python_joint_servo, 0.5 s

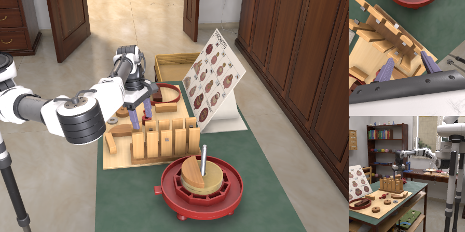R joints 44 101 -86 126 91 -91 -67, 638 110 161, 16 -9 -98, -52 -85 -1, 68. Torso joints 643. Base. Camera 679 -900 858, 5 83 -56, 100 -5 2
arm.servo_j([0.773, 1.754, -1.496, 2.202, 1.590, -1.591, -1.162])
arm.gripper.move(0.068)
torso.move(0.643)
base.move(0.000, 0.000, 0.000)

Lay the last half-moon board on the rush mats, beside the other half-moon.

arm.servo_j([0.531, 1.744, -1.485, 2.317, 1.583, -1.561, -1.292])
torso.move(0.642)
